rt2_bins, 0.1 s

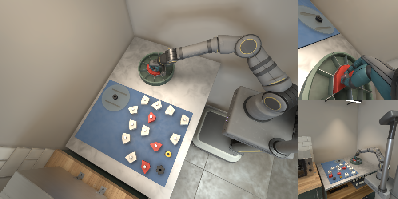R 670 -14 68, 0 -1 -100, 100 -6 0, 4, tips 12 27 104, 13 50 106, 6 38 55. Base. Camera 408 418 855, 24 -28 -93, -90 -43 -10

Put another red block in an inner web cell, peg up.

0 128 128 126 128 128 128 255 128 128 128 128 128 128 128 128 128 128 128 128
